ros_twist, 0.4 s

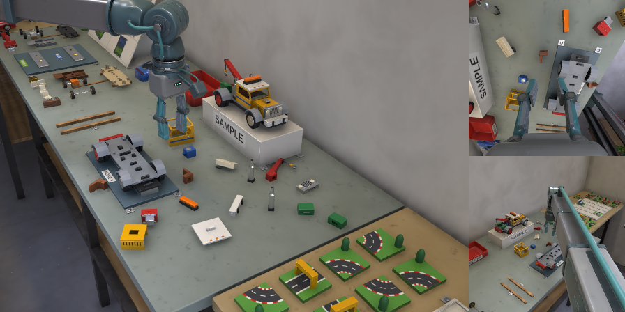R 682 -553 123, -1 0 -100, -95 -31 1, 36. Base. Camera 386 -1425 620, 39 76 -53, 89 -45 1

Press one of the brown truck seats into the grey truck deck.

twist: {linear: {x: 0.025, y: -0.043, z: -0.147}, angular: {x: 0.00, y: 0.00, z: 0.05}}
gripper: {position: 0.036}
cmd_vel: {linear: {x: 0.000, y: 0.000}, angular: {z: 0.000}}
